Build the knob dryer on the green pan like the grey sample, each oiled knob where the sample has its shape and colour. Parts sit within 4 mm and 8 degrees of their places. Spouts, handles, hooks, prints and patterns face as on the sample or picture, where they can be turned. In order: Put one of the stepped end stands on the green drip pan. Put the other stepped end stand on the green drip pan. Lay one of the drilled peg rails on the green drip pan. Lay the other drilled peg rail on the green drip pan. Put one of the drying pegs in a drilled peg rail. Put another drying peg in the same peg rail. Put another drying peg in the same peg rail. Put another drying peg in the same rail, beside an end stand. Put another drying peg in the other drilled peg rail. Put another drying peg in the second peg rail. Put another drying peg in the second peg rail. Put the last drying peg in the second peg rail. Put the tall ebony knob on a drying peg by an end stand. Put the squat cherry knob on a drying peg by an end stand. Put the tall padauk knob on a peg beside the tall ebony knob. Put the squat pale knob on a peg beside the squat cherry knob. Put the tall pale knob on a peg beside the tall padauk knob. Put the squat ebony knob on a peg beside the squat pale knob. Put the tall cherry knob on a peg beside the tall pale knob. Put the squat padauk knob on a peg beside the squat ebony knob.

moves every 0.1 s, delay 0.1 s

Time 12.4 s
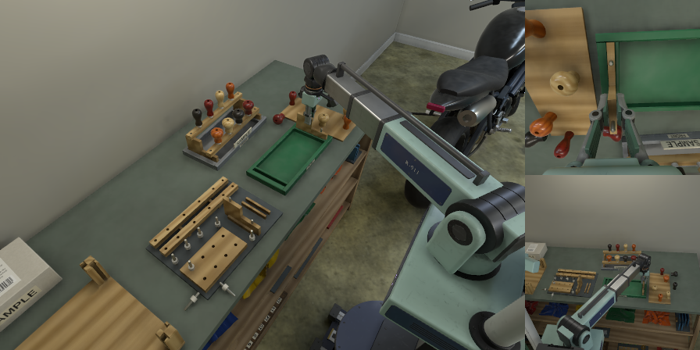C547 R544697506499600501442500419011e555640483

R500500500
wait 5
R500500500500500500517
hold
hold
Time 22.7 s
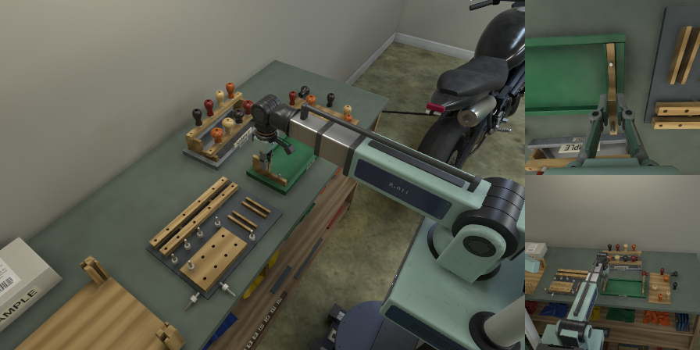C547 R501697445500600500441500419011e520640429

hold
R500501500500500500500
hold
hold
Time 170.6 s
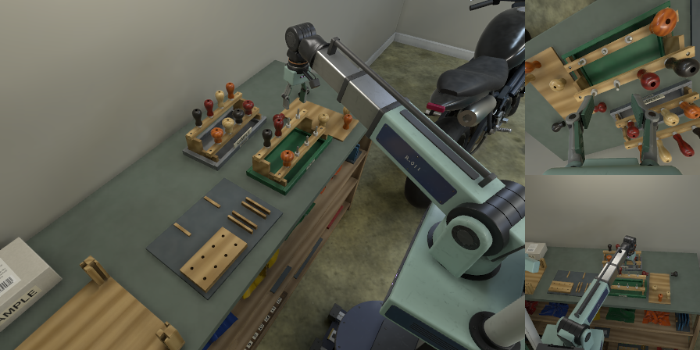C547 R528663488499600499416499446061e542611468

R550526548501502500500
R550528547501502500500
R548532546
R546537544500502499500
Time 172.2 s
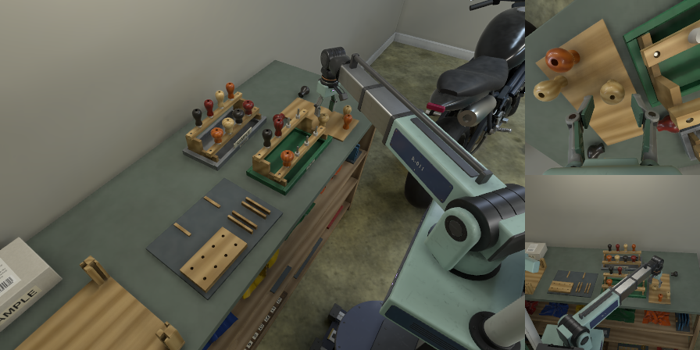C547 R561697520500600500413500451061e569640497

R500515500
R500521500
R500521500
R500518500
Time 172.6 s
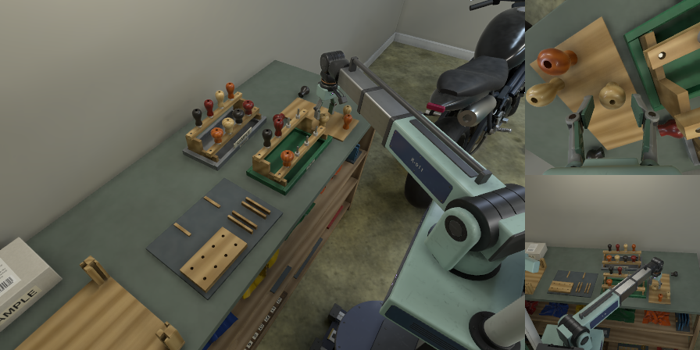C547 R561701520500600500413500451061e569643497

R500514500
R500509500
hold
hold
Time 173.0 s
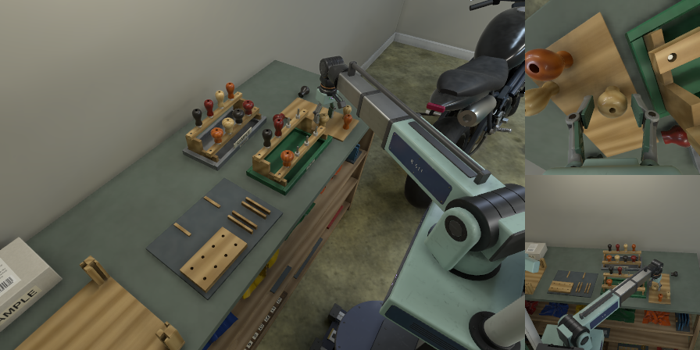C547 R561705520500600500413500451061e569647497

R500501500500500500460
R500500500500500500460
R500500500500500500460
R500500500500500500460
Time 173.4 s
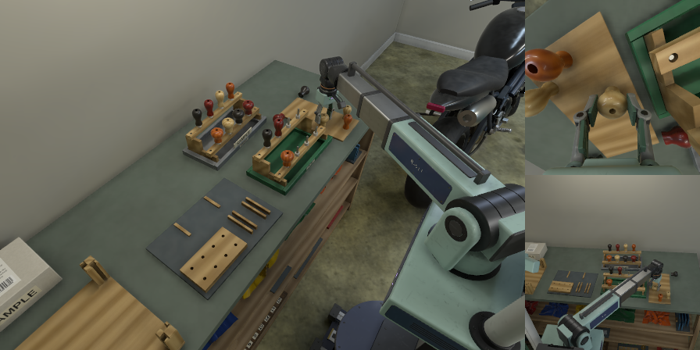C547 R561706520500600500413500451045e569647497

R500500500500500500490
R500500500500500500490
R500500500500500500490
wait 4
R500490500
R499478499500501500500
R497462495500503500500
R494450489500504500500
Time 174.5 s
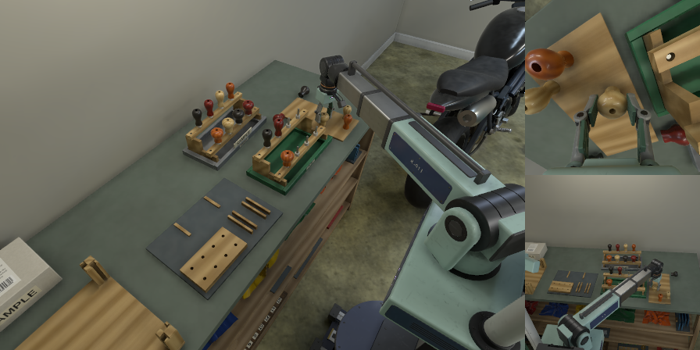C547 R561703520500600500413500451045e569645497

R489445480500505500500
R485445470500506500500
R479453460500506500500
R475462451500506500500
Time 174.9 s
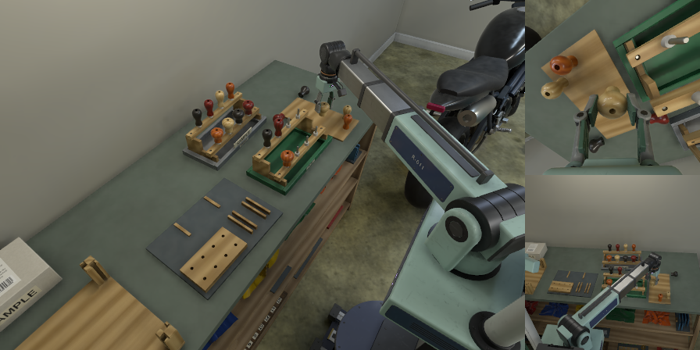C547 R559687515500600500410500456045e567631492

R471473445500506500500
R469481441500506500500
R468487440500506500500
R467489439499506500500
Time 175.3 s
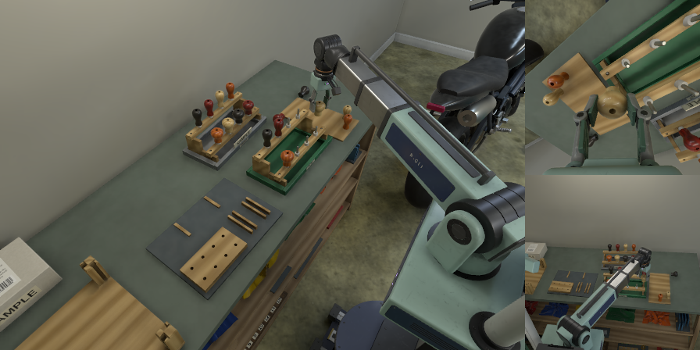C547 R550677499500600501408501462045e560623476

R467492439499506501500
R467494439499506501500
R468497440500506501500
R469500442500506500500
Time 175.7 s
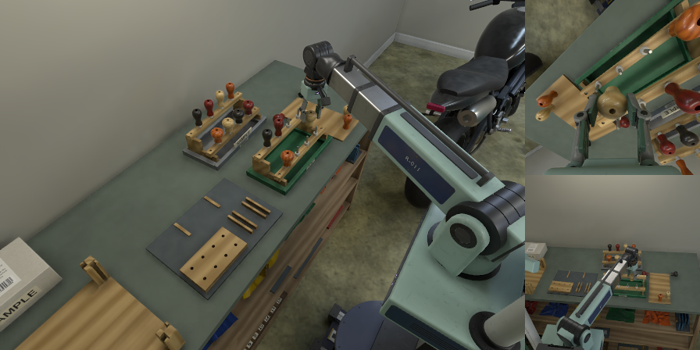C547 R539674480500600500405500468045e552621459

R474505450500505500500
R480511461499504500500
R488514476
R494514488
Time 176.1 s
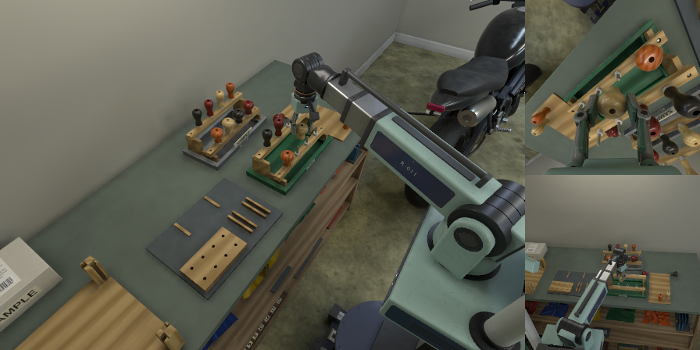C547 R531675463500600501404501473045e545622443

R497510495
hold
hold
hold
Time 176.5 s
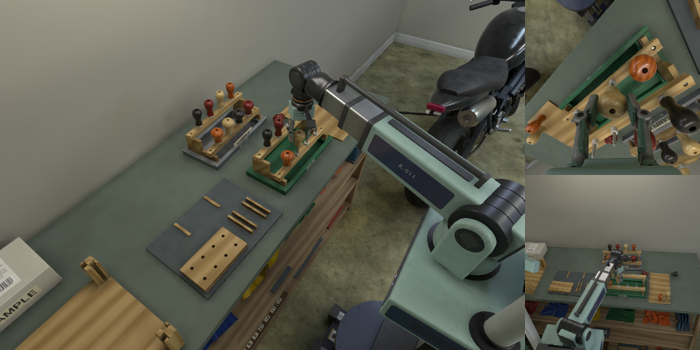C547 R529679460500600500403500474045e544625441

hold
R500501500
R500503500
R500506500
R500507500
R501507500
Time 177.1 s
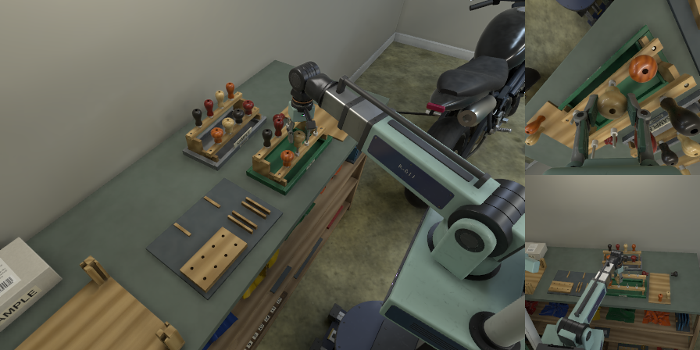C547 R529680460500600500403500474045e544625441

R500507500
R500507500
R500507500
R500507500
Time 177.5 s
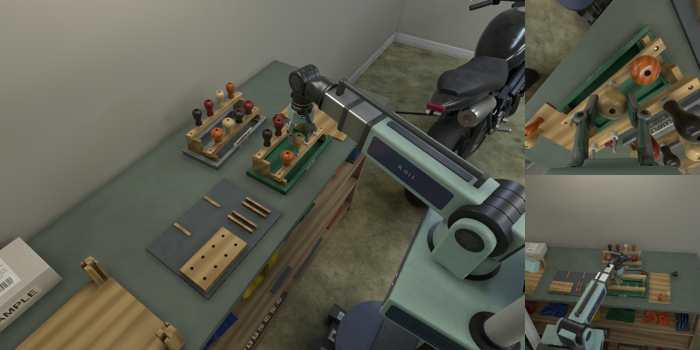C547 R529682460500600500403500474045e544627441

R500507500
R500508500
R500507500
R500507500
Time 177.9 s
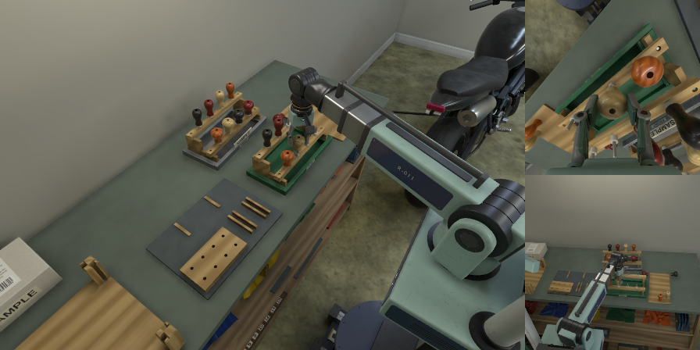C547 R529684460500600500403500474045e544629441

R500507500
R500507500
R500508500
R500508500
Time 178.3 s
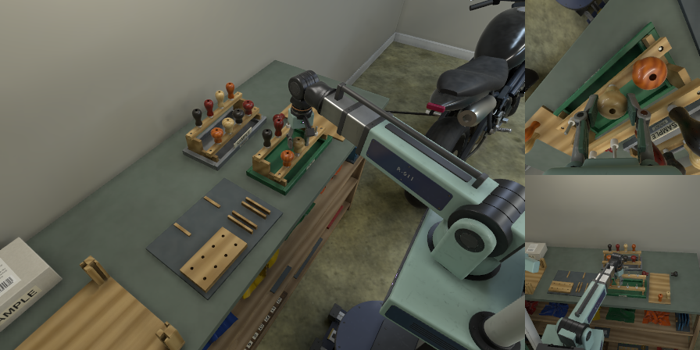C547 R529687460500600500403500474045e544631441

R500507500
R500506500
hold
hold
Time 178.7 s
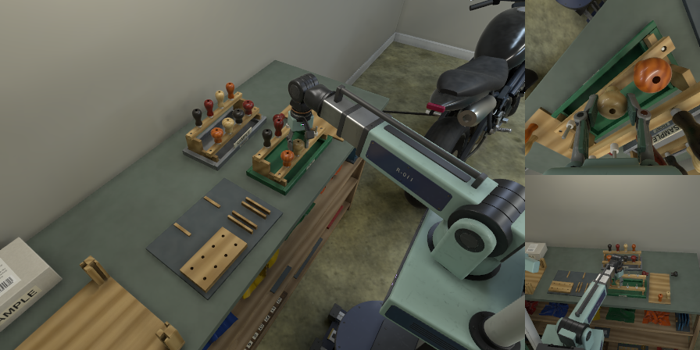C547 R529689460500600500403500474045e544633441

R500500500
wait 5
R500500500500500500512
hold
hold
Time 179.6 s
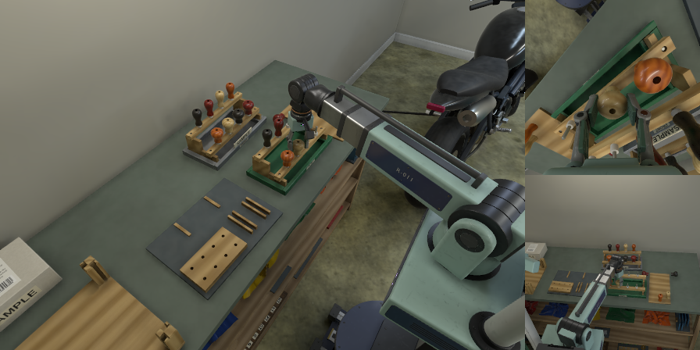C547 R529689460500600500403500474045e544633441

hold
hold
hold
R500489500
R502477502
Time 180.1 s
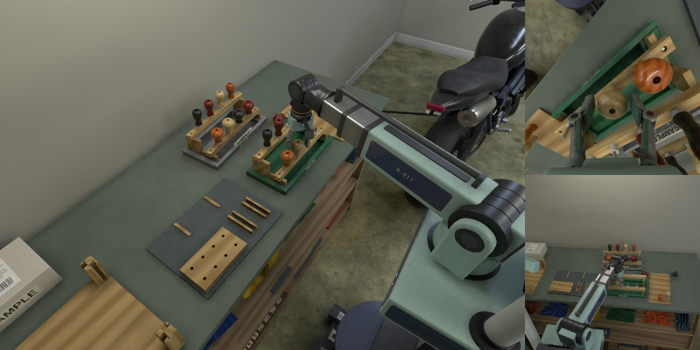C547 R529689460500600500403500474057e544633441

R507463509
R515456518500500500493
R526462532
R536475543
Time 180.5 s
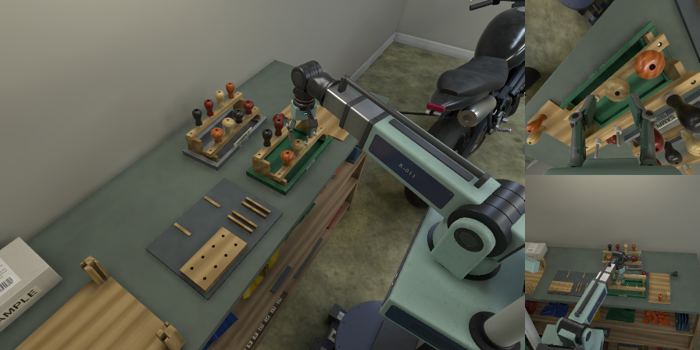C547 R532678464500600500403500474051e546625443

R542491551
R545503554
R546511555
R546516555
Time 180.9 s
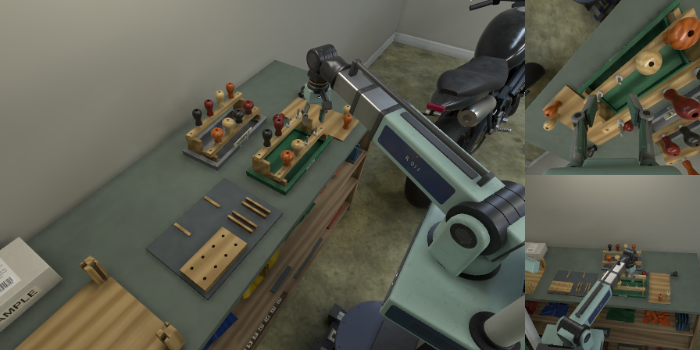C547 R544675479500600499403500474050e555621456

R546517555
R546518555
R546518555
R546518555
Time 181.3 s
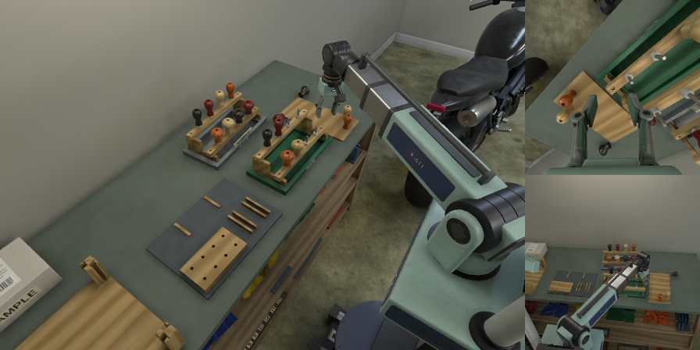C547 R559680496500600499403500474050e567625472

R545519555
R545518554
R544519554
R543519552
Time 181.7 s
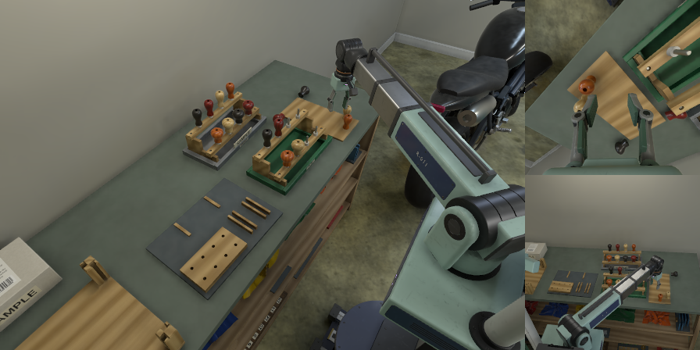C547 R573686514500600499403500474050e578630488

R538518545
R531516537
R522514526
R514512517
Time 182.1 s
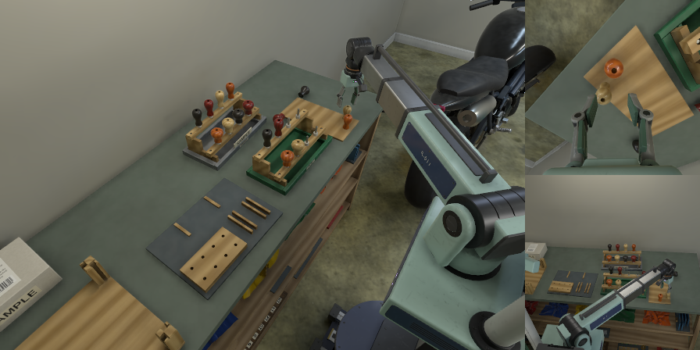C547 R585691528500600499403500474050e589634502

R508508509
hold
hold
hold
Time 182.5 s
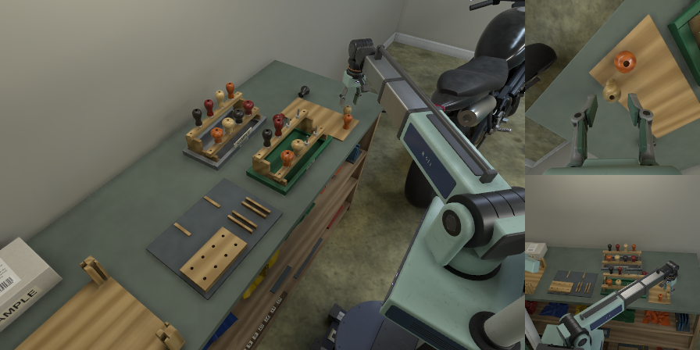C547 R588694531500600500403500474050e592637506

hold
R500507501
R500515501
R500521501
R500522500
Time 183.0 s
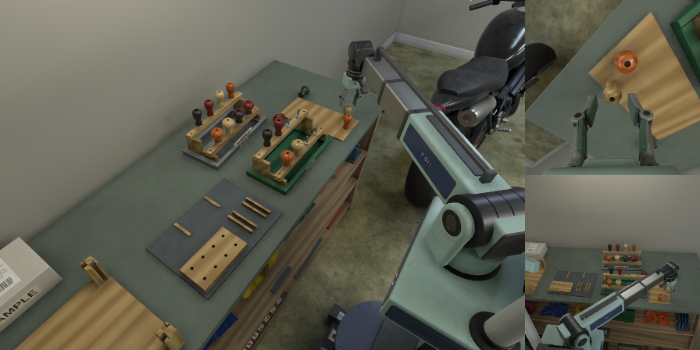C547 R588696531500600500403500474050e592639507

R500518500
R500514500
R500509500
hold
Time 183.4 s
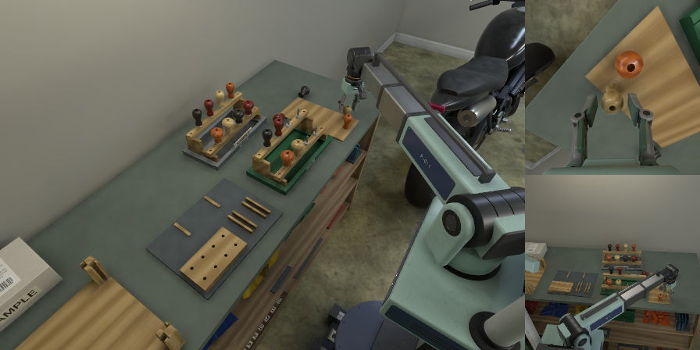C547 R588702531500600500403500474050e592644507

hold
R500500500500500500460
R500500500500500500460
R500500500500500500460
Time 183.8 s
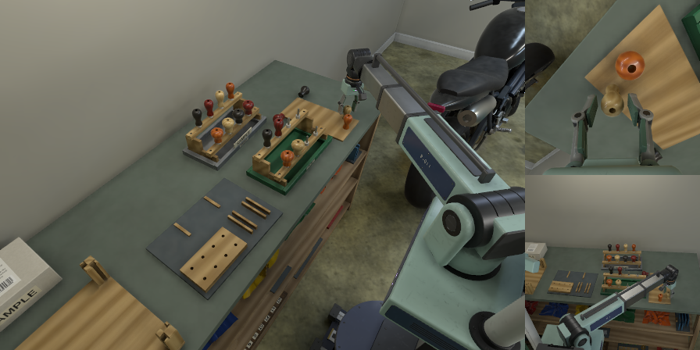C547 R588703531500600500403500474046e592645507

R500500500500500500463
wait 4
R500489500
R499477499
R495461496
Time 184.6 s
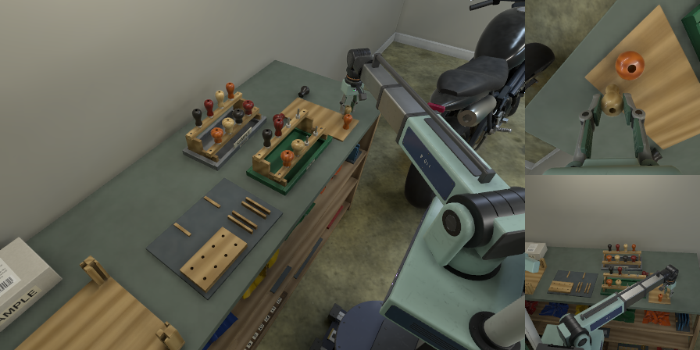C547 R588702531500600500403500474034e592645507

R490449493
R482443488
R474443482
R464449475
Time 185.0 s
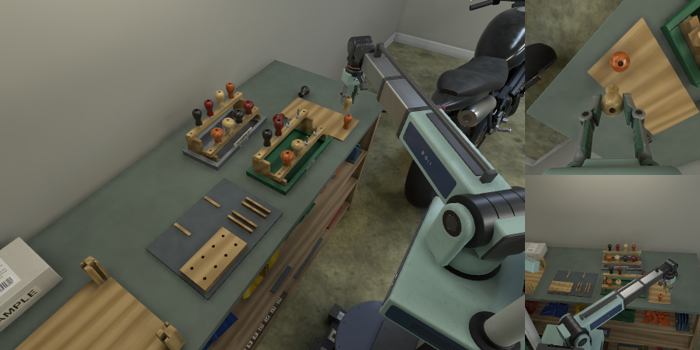C547 R584686529500600500403500474034e588628503

R456456470
R450465466
R446472464
R444478462
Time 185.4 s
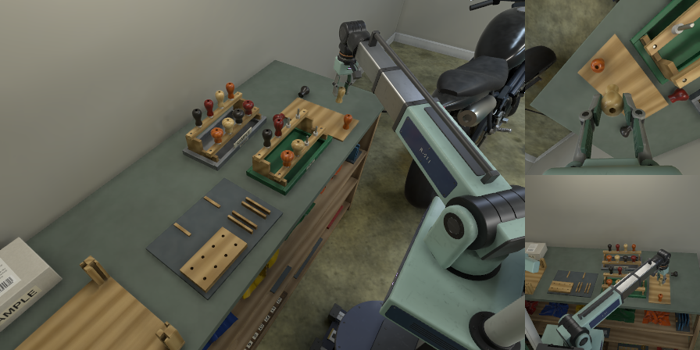C547 R573673521500600500403500474034e579620497

R443481461
R443482461
R443483461
R443483461
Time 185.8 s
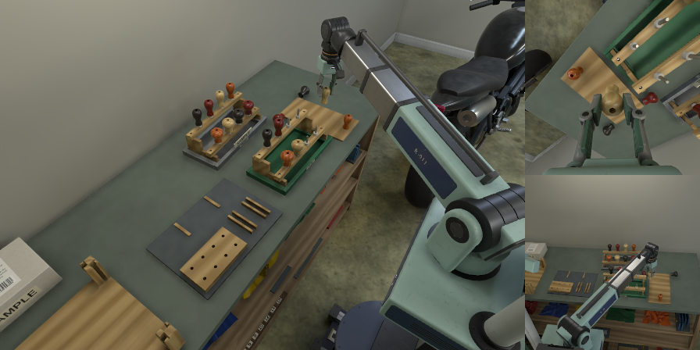C547 R555667509501600500403501474034e563614486

R443484460
R443487461
R445491462
R452498468
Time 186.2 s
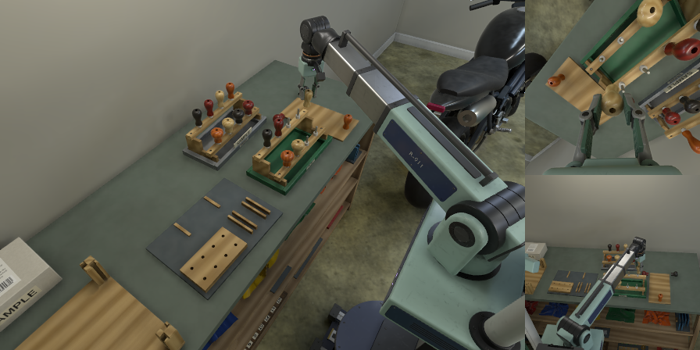C547 R534661495501600500403501474034e544609472

R462505474
R476511483
R487513491
R495510496
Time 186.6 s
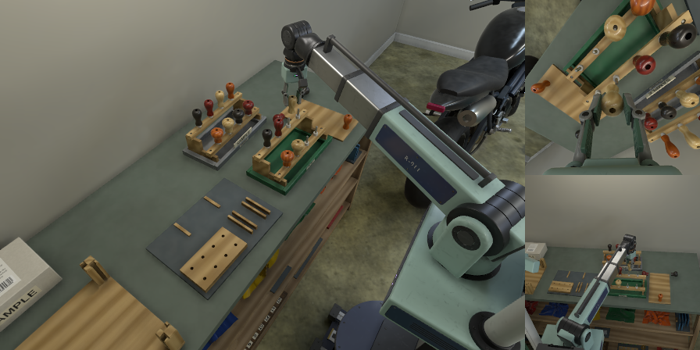C547 R523662488501600500403500474034e537610467

R498506499
hold
hold
hold
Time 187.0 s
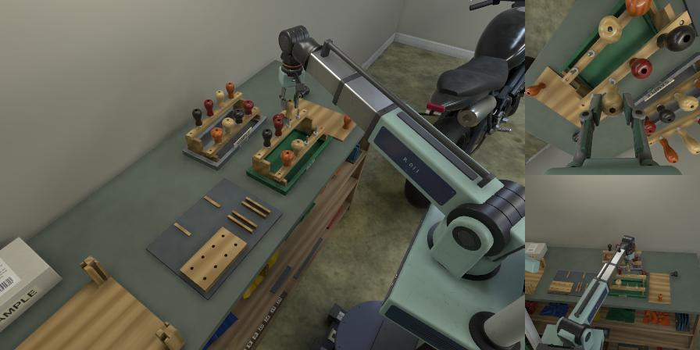C547 R522665487500600500403500474034e536612467

hold
R500502500
R501504500501500501500
R501506500
R501507500
R500507500
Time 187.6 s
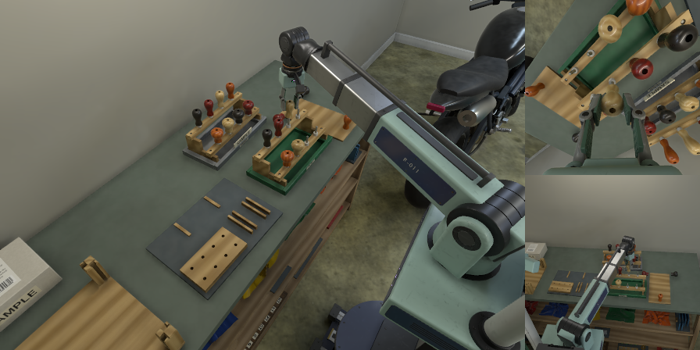C547 R522666487500600500403500474034e536613466

R499507500
R499507500
R500507500
R500508500
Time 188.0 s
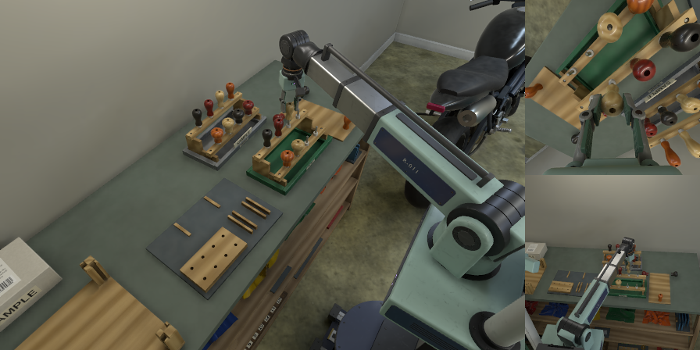C547 R522668487499600501403499474034e536615466

R500508500
R500508500
R500507500
R500507500
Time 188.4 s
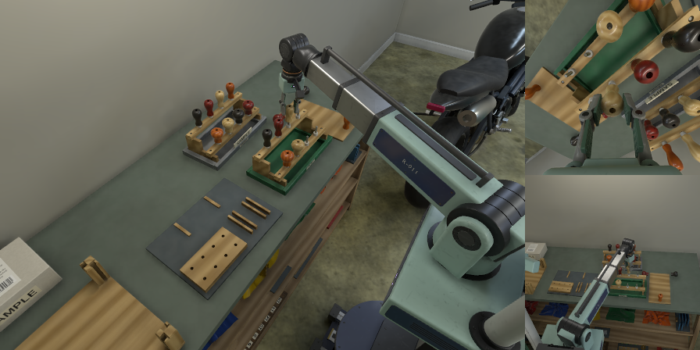C547 R522670487499600501403499474034e536617466

R500507500
R500507500
R500507500
R500507500
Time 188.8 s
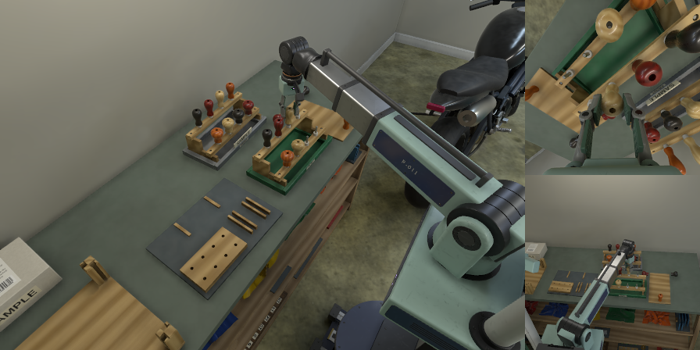C547 R522673487499600501403499474034e537619466

R500507500
hold
R500503500
hold
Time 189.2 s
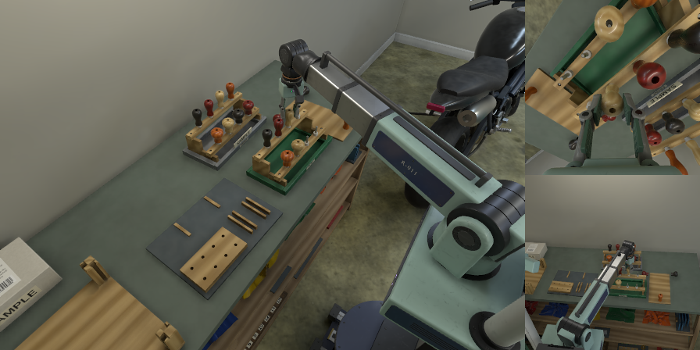C547 R522675487499600501403499474034e537621466

hold
R500501500500500500512
hold
hold
hold
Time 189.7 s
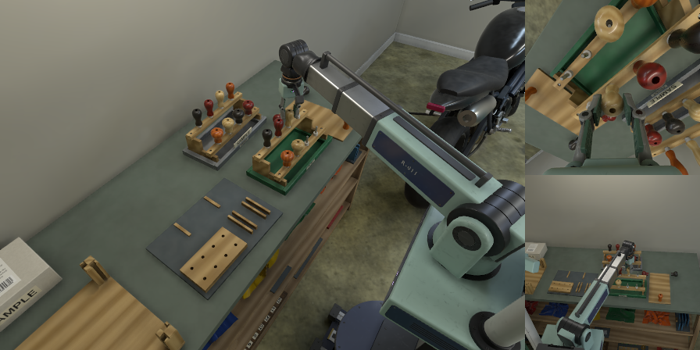C547 R522675487499600501403499474040e537621466

hold
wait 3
R500489500500498500500
R500477501501495501500
R501461505503486502500
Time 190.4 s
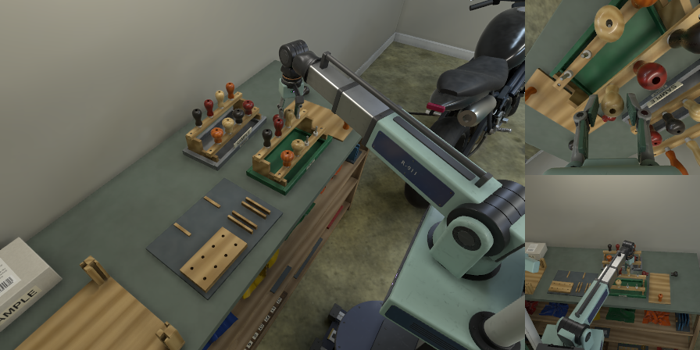C547 R522675487499600501403499474046e537621466

R503451512505477503517
R507452527506470503500
R512461542507467504500
R515481555507465505500
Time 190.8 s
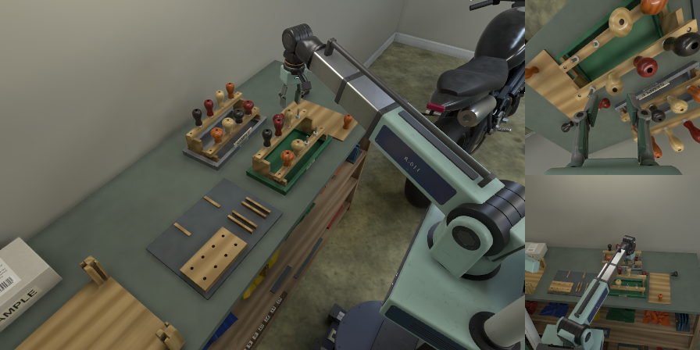C547 R523661490496600504411498455047e539609467

R517500562507464505500
R517516563507464506500
R517525563506464507500
R517529562505464507500
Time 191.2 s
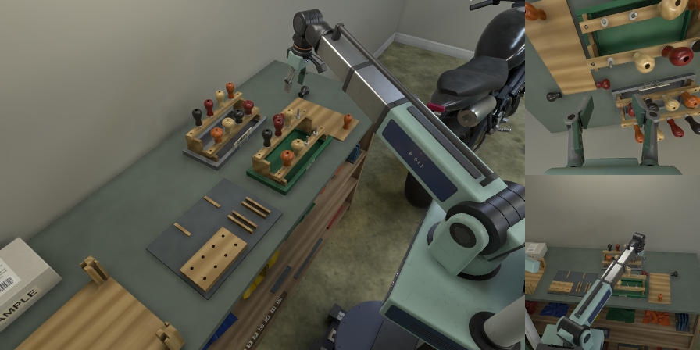C547 R528658508488599509434498425063e546607482

R518531562505464508500
R518531562504464508500
R518531562503464509500
R517531561502464509500
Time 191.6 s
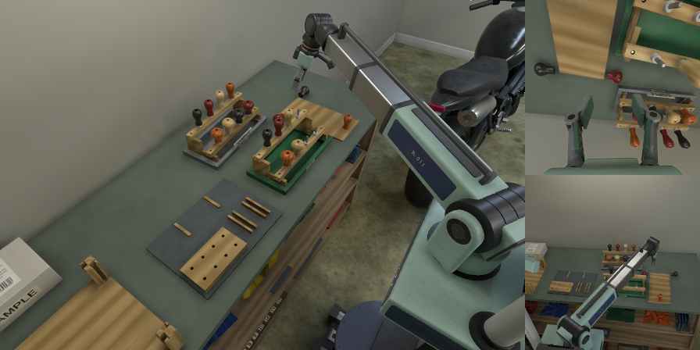C547 R533668527477597506468498405063e556616501

R517532561501464509500
R517532561501464509500
R518532561500464509500
R518531561499464509500
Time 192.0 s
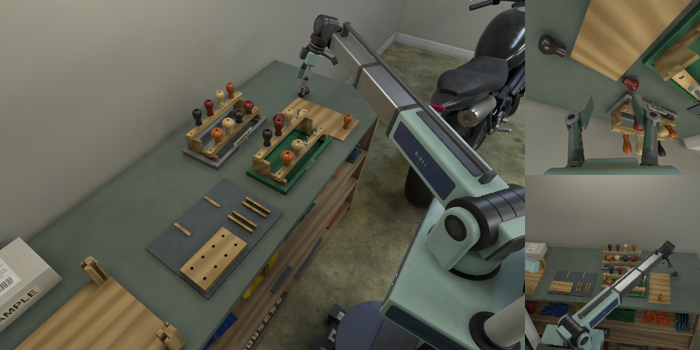C547 R538678547467594496507498400063e565626525

R518532560498464508500
R518532558497465508500
R517532555496466507500
R515528548496470506500
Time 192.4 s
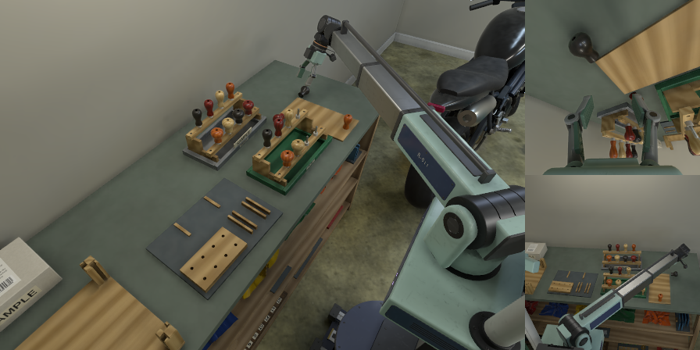C547 R544688566463591480545499411063e571636553

R512525539497475505500
R508520528498482504500
R506515518499487503500
hold
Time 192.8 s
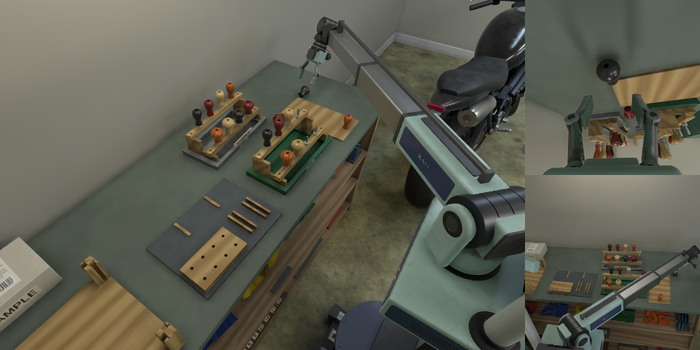C547 R548696579465587466569499428063e573645574

R501505504
hold
hold
hold
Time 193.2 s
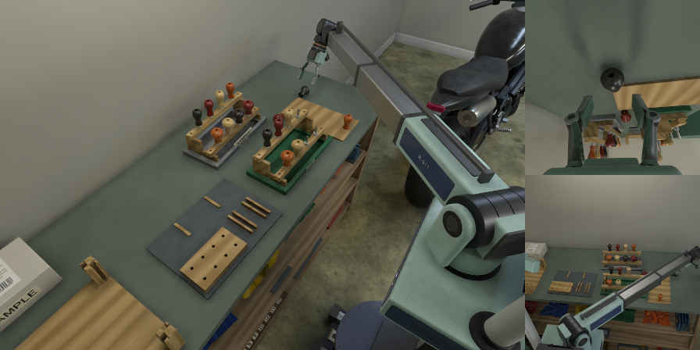C547 R549698582466587463574500432063e573648578

R500509500
R500519500
R500528500
R500530500
R500526499
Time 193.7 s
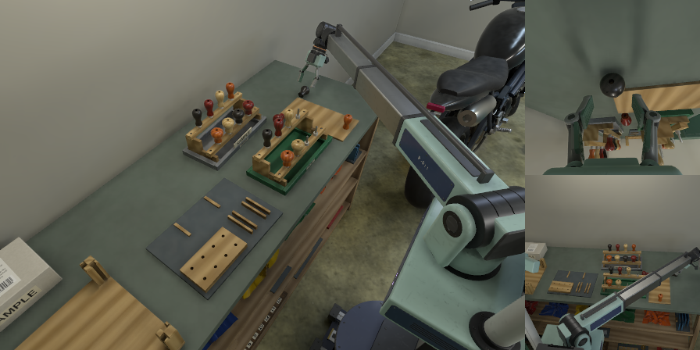C547 R549703582466587463574500432063e573652578

R500521499
R500513500
hold
hold
